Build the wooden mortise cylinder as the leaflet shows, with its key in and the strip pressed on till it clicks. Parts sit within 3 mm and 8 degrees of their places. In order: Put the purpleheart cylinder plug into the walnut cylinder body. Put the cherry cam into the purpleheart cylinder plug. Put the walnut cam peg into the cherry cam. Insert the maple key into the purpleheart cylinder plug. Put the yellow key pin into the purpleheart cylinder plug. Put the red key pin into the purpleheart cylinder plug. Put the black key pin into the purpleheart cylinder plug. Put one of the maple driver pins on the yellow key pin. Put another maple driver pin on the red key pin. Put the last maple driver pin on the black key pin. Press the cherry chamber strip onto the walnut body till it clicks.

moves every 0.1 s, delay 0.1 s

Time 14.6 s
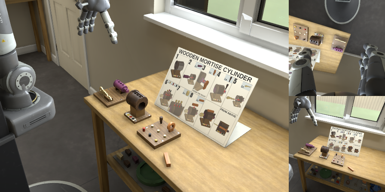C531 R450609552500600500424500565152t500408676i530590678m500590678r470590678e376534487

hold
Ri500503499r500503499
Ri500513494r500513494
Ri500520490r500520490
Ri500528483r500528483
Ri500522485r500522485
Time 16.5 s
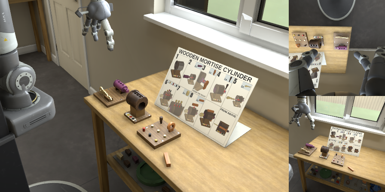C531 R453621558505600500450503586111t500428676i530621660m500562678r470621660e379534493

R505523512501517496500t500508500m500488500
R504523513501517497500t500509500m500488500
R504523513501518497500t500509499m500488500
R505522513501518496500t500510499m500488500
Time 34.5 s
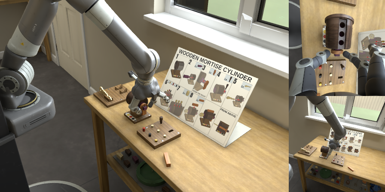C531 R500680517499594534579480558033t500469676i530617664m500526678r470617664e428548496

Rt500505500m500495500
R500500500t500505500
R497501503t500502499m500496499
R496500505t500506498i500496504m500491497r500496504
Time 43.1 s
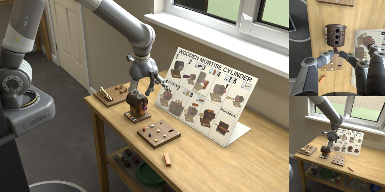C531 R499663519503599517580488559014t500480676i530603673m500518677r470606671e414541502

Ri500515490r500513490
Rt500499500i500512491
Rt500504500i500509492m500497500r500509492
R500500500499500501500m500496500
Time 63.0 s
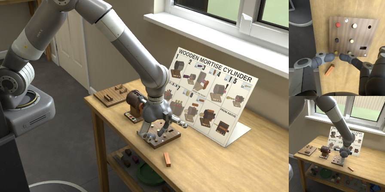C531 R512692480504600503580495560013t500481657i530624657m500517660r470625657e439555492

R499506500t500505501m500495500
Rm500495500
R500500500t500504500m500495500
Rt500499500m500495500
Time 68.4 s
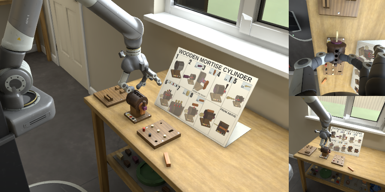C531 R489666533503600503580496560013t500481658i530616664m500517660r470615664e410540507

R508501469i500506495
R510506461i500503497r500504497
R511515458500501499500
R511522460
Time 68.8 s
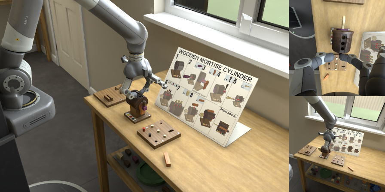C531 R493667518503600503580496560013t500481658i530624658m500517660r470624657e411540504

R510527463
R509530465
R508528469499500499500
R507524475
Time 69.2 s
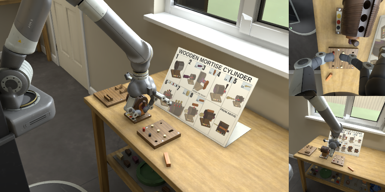C531 R498681501503600503580496560013t500481658i530624657m500517660r470625657e423545501

R504517485500500499500
R502512494
R500506499
hold
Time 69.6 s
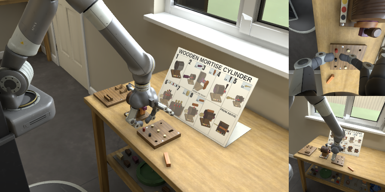C531 R499687497504600503580495560013t500481658i530624657m500517660r470625657e427547499

hold
hold
R500505500
R500511500
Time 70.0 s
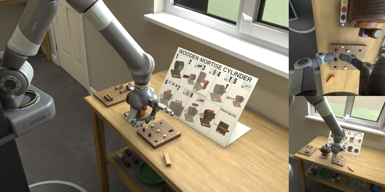C531 R499687497504600503580495560013t500481658i530624657m500517660r470625657e427547499

R500513500
R500512500t500504500m500496500
R500507500t500505500m500495500
Rt500505500m500495500
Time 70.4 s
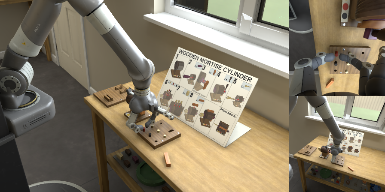C531 R499692497504600503580495560010t500482658i530624657m500515660r470625657e430549500

Rt500504500m500495500
Rt500504500m500495500
Rt500500499m500498499r500499501
Rt500502498i500494505m500495497r500494505
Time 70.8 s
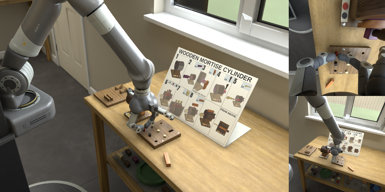C531 R499692497504600503580495560003t500485659i530624657m500512661r470625657e431550499

Ri500493506m500495496r500493506
Rt500504498i500492506m500494497r500492506
Ri500492506r500492506
Ri500492506r500492506
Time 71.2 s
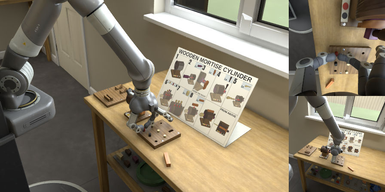C531 R499692497504600503580495560003t500485658i530616664m500511660r470616664e431550500

R500499500i500492505r500492505
R500495500i500492505r500492505
R500490501i500492505r500492505
R499488503i500493504r500492504
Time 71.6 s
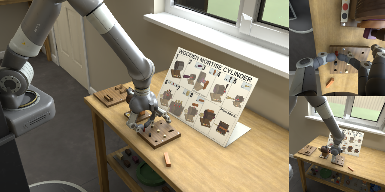C531 R499691497504600503580495560003t500485658i530607670m500511661r470607670e430549499

R498488507
R497483513
R496476519
R494469525i500498501r500500501
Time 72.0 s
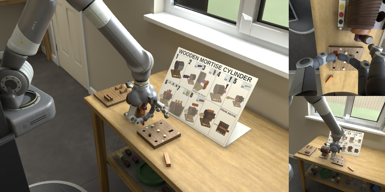C531 R498682502504600503580495560003t500485658i530601673m500511661r470600673e423545501

R494464528
R494463530
R494465532
R494470532
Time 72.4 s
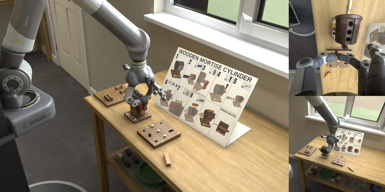C531 R495668514505600503580494559003t500485658i530600674m500511661r470600674e414541503

R494477530
R494488527
R495497524
R497504516
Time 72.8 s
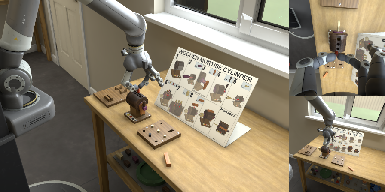C531 R492660527504600503580495559003t500485658i530600674m500511661r470600674e408539505

R499506508
R499505502
hold
hold
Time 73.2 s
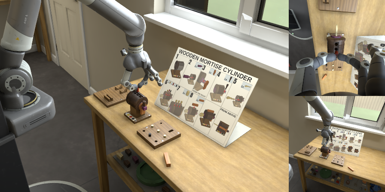C531 R492662530504600503580495560003t500485658i530600674m500511661r470600674e409540506

hold
R500504500500500499500
R499509501499500498500
R499511501
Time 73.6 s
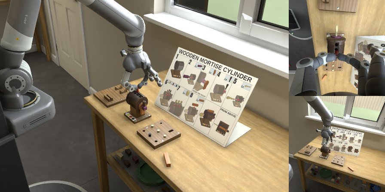C531 R492663530505600503580494560003t500485658i530600674m500511661r470600674e409540506

R499511501
R500510500
R500509500
R500505500
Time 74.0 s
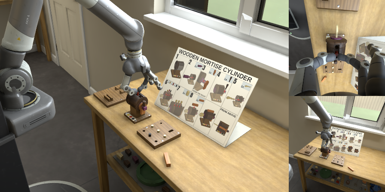C531 R492668530506600502580494560003t500485658i530600674m500511661r470600674e410540507

hold
R500500500
hold
Rt500503498m500496498
R500499500t500501499m500498499
R500498500t500499500m500501500
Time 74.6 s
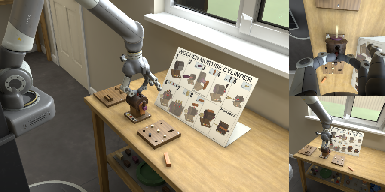C531 R491669530506600502580494560003t500485658i530600674m500512661r470600674e411541508

Rt500498500m500502500
R500499500t500496500m500504500
R500498500i500509495m500505500r500509495
R500497500i500517490r500516490
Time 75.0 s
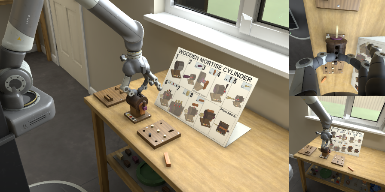C531 R491669530506600502580494560007t500483658i530600674m500513661r470600674e411541507

R500494499i500519488r500516490
R501492496i500514490r500513490
R504494487i500509493r500510492
R508499477r500507494
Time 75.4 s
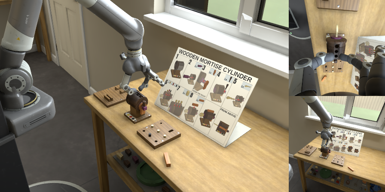C531 R492666529506600502580494560013t500481658i530619662m500517661r470617664e410540507

R511507467i500503497
R513515460500500501500r500501499
R514521457r500502498
R514523457i500501499r500503497
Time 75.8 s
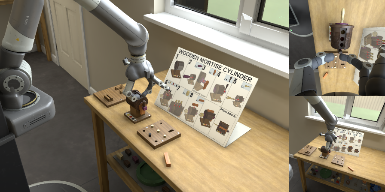C531 R497670514505600502580495560013t500481658i530624658m500517661r470622659e416542503

R514525457
R513525459501500500500
R512524464r500504496
R509520470
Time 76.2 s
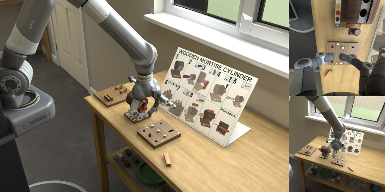C531 R503681495504600504580495560013t500481658i530624657m500517661r470622659e427548498

R506516482
R502512493
R500507498
hold
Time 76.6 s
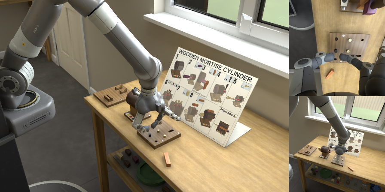C531 R506687489504600504580494560013t500481658i530624657m500517661r470622659e432550496

hold
hold
R500505501
R500510500
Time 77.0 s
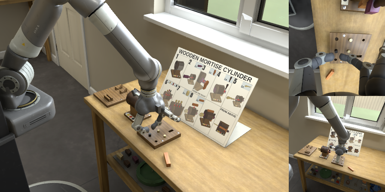C531 R505688488505600503580494560013t500481658i530624657m500517661r470622659e432550496

R500513500
R500511500t500505500m500495500r500503498
R500507500m500494500
Rt500505500
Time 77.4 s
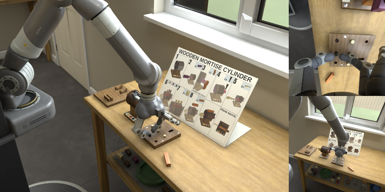C531 R505693488504600503580494560009t500483658i530624657m500515661r470623658e435553496

Rt500504499m500494499
Rt500500499m500498499
Rt500501498i500497503m500496497r500497503
Rt500502498i500493506m500495497r500493506
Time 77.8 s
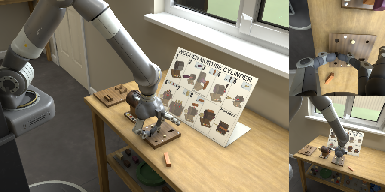C531 R506693488505600503580494560004t500485659i530624657m500512661r470624657e435552496

Rt500503498m500495497r500493506
Ri500492506r500492506
Ri500492506r500492506
Ri500492506r500492506
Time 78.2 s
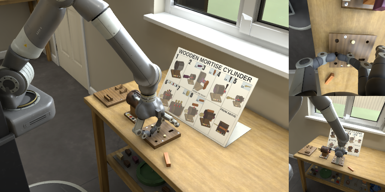C531 R506693488505600503580494560004t500484658i530617663m500511660r470617663e435553496

R500499500i500492505r500492505
R500494500i500493504r500493505
R500489501i500494503r500494503
R499489504i500494503r500495503
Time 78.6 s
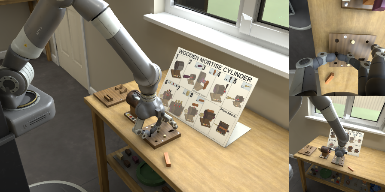C531 R506691488505600503580494560004t500484658i530606671m500511660r470607670e433551496

R497491509
R496486516i500496502r500496502
R494479523
R491473530
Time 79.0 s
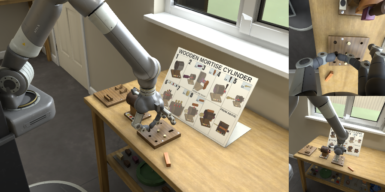C531 R504687492505600503580494560004t500484658i530601673m500511660r470602673e430549498

R490470535
R490469536500500501500
R490469536
R491471536
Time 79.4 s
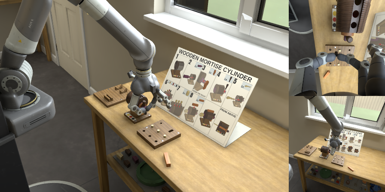C531 R500672509505600503580494559004t500484658i530600673m500511660r470600674e417542503

R491474535
R492481530
R493489524
R496497515
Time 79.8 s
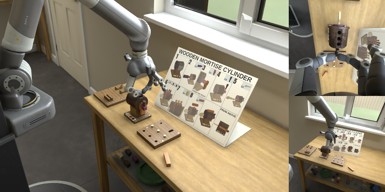C531 R496663521504600503580495560004t500484658i530600673m500511660r470600674e411540505

R498503508
hold
hold
hold
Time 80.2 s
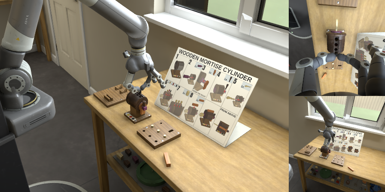C531 R495663526504600503580495560004t500484658i530600673m500511660r470600674e411540506

R500504500501500500500
R500508500503500501500
R499510500503500501500
R499510500502500501500
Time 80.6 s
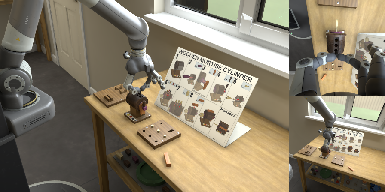C531 R495665526503600505580494559004t500484658i530600673m500511660r470600674e412541506

R499509500
R500508500
hold
R500501500
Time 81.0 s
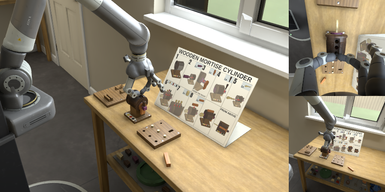C531 R494669526502600507580494559004t500484658i530600673m500511660r470600674e414542506

hold
hold
R500499500t500502499m500498499
Rt500501500m500499500
R500498500t500498500m500502500
